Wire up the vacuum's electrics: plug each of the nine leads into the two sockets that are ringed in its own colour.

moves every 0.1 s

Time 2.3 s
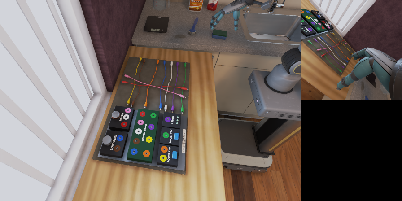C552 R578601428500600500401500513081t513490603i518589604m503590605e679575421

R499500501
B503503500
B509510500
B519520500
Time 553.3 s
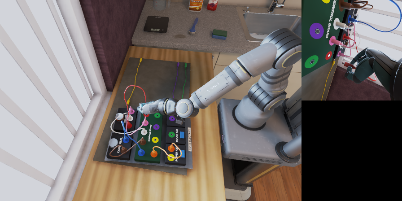C552 R493651363470554579406500465002t515528590i516546591m506538553e590574353

R500500501
hold
R500503500
R500509500
R500514499
R500517498499500501500
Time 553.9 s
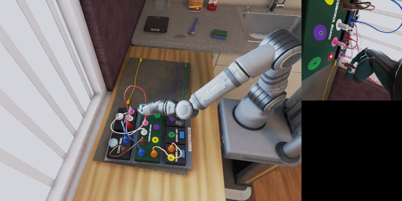C552 R493654363470554579406500465002t515528590i516546591m506538553e589575353

R500517498
R500516499
R500514500
R500513500
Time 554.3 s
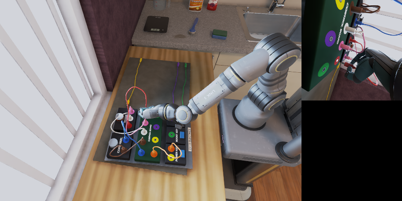C552 R493659362470555578406499465002t515528590i516546591m506538553e586577351

R500510501
R500508501
R500505501
R500504501
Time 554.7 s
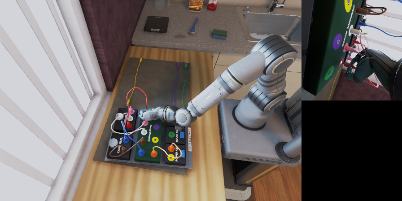C552 R493662362470555578406498465002t515528590i516546591m506538553e584578351

R500503501
R500503502
R500503502
hold
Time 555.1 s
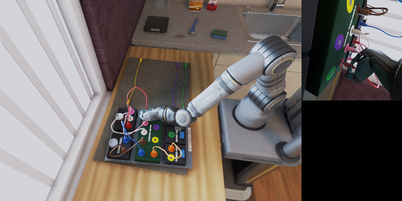C552 R493662362470555578406498465002t515528590i516546591m506538553e584578350

R500503501500500500500
R500502501
hold
hold
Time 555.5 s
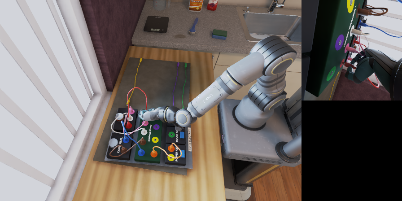C552 R493663362469555578406498465002t514528590i516546591m506538553e584578350

R499502502
hold
hold
R499503502
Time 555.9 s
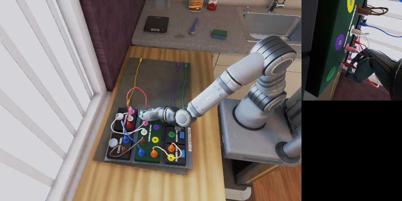C552 R493663362469555578406498465002t514528590i516546591m506538553e583578350

hold
hold
hold
hold
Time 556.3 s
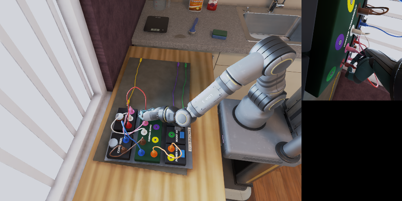C552 R493663362469555578406498465002t514528590i516546591m506538553e583578350

R500500501
R500498501
R499497502
R498498503
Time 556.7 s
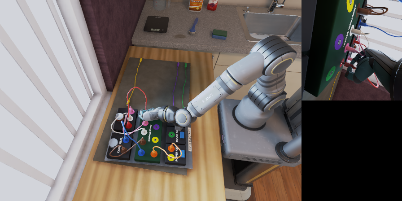C552 R493662362469555578407498465002t515528590i516546591m506538553e584578351

R498500503
hold
R499503502
R499503501
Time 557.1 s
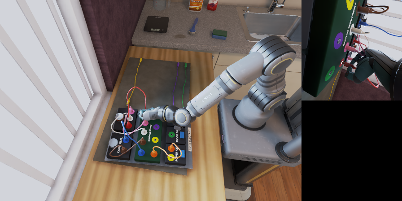C552 R492662363469555578406498465002t515528590i516546591m506538553e583578351

R499504501
R499504501
hold
hold
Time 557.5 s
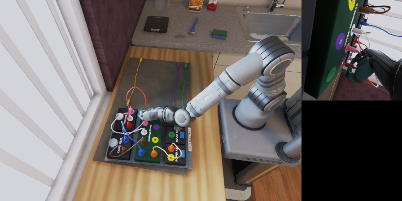C552 R492663363469555578406498465002t514528590i516546591m506538553e583578350

R500502501
hold
hold
R501502501
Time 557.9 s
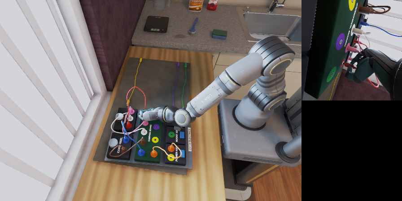C552 R492663363469555578406498465002t514528590i516546591m506538553e583578350

R501502500
R502502500
R502502500
R502502500
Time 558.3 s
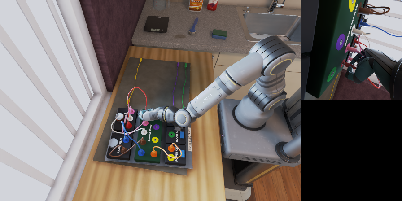C552 R493663362469555578406498465002t514528590i516546591m506538553e583578350

hold
hold
hold
hold
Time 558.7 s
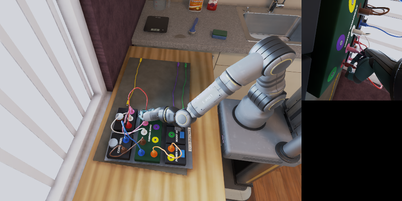C552 R493663362469555578406498465002t515528590i516546591m506538553e583578350

Rt503519489i504483488
R502503501t503521487i504481486
R502504501t503522486i505480485
R502505501
R501507501
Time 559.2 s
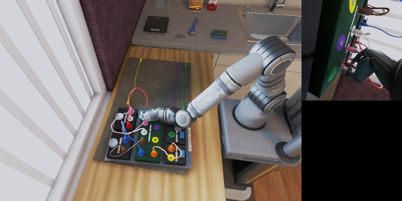C552 R493663362469554578406498465001t514529590i515547592m506538553e583578350

R501508502
R501508502
R502509502
R502510502
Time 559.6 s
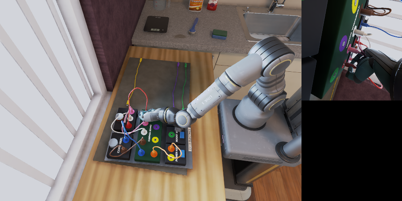C552 R493664362469554578406497465001t513529590i515547592m506538553e582579350

R502511502
R501510502
R501510502
hold
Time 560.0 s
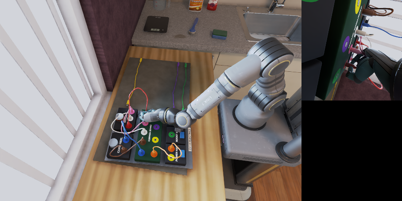C552 R493665362469555578406497465000t513529590i515547592m506538553e582579350

hold
hold
R501504501i505479484
R500500501t505515491i504485489m500499502
R500499501t503503498i501497497m500500505
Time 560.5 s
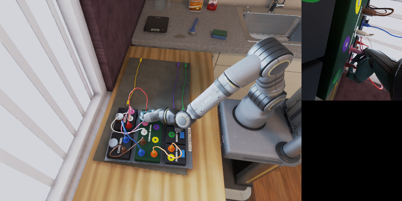C552 R493665362469555578406497465000t512529590i515547592m506538553e582579350

R500499500t502495501i499507500m500498507
R500496499t501493502i499509500m500499507
R501492498t501493502i499509500m500500505
R501487496t500496500i499505500
